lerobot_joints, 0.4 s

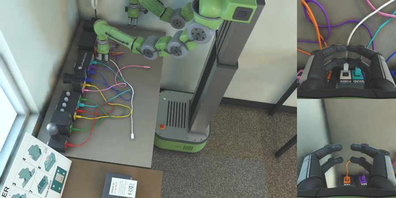R joints 12 -8 32 92 114 156 12, 440 -273 74, 0 0 -100, 0 100 0, 17, tips 18 -17 131, 18 17 130, -18 17 131, -18 -16 131. L joints -20 28 15 51 139 121 70, 566 15 27, -4 1 -100, -1 100 1, 0, tips 19 8 132, 18 -7 132, -18 -8 131, -18 8 131. Torso joints 706. Base. Camera 272 1160 1337, 0 -57 -82, -99 -11 8
{"right_j1.pos": 11.9, "right_j2.pos": -8.4, "right_j3.pos": 31.8, "right_j4.pos": 92.4, "right_j5.pos": 113.5, "right_j6.pos": 155.5, "right_j7.pos": 11.8, "right_grip.pos": 14, "right_thumb_x.pos": 18.1, "right_thumb_y.pos": -16.5, "right_thumb_z.pos": 130.5, "right_index_x.pos": 18.4, "right_index_y.pos": 16.8, "right_index_z.pos": 130.3, "right_middle_x.pos": -18.4, "right_middle_y.pos": 16.6, "right_middle_z.pos": 130.6, "right_ring_x.pos": -18.4, "right_ring_y.pos": -16.4, "right_ring_z.pos": 130.5, "left_j1.pos": -20.4, "left_j2.pos": 28.5, "left_j3.pos": 15.1, "left_j4.pos": 51.4, "left_j5.pos": 139.0, "left_j6.pos": 120.6, "left_j7.pos": 69.7, "left_grip.pos": 0, "left_thumb_x.pos": 18.7, "left_thumb_y.pos": 7.9, "left_thumb_z.pos": 131.5, "left_index_x.pos": 18.4, "left_index_y.pos": -6.5, "left_index_z.pos": 131.8, "left_middle_x.pos": -18.4, "left_middle_y.pos": -7.7, "left_middle_z.pos": 130.9, "left_ring_x.pos": -18.4, "left_ring_y.pos": 7.9, "left_ring_z.pos": 130.9, "t1.pos": 706.5, "forward.pos": 0.0, "left.pos": 0.0, "turn_left.pos": 0.0}

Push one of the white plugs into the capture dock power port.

{"right_j1.pos": 11.9, "right_j2.pos": -8.5, "right_j3.pos": 31.8, "right_j4.pos": 92.5, "right_j5.pos": 113.5, "right_j6.pos": 155.6, "right_j7.pos": 11.7, "right_grip.pos": 14, "right_thumb_x.pos": 18.1, "right_thumb_y.pos": -16.5, "right_thumb_z.pos": 130.5, "right_index_x.pos": 18.4, "right_index_y.pos": 17.2, "right_index_z.pos": 130.3, "right_middle_x.pos": -18.4, "right_middle_y.pos": 15.7, "right_middle_z.pos": 130.6, "right_ring_x.pos": -18.4, "right_ring_y.pos": -17.2, "right_ring_z.pos": 130.0, "left_j1.pos": -18.8, "left_j2.pos": 36.0, "left_j3.pos": 11.1, "left_j4.pos": 44.4, "left_j5.pos": 142.8, "left_j6.pos": 118.5, "left_j7.pos": 70.1, "left_grip.pos": 0, "left_thumb_x.pos": 18.7, "left_thumb_y.pos": -3.2, "left_thumb_z.pos": 123.5, "left_index_x.pos": 18.4, "left_index_y.pos": 11.0, "left_index_z.pos": 119.8, "left_middle_x.pos": -18.4, "left_middle_y.pos": 7.8, "left_middle_z.pos": 120.9, "left_ring_x.pos": -18.4, "left_ring_y.pos": -8.6, "left_ring_z.pos": 120.4, "t1.pos": 706.4, "forward.pos": 0.0, "left.pos": 0.0, "turn_left.pos": 0.0}
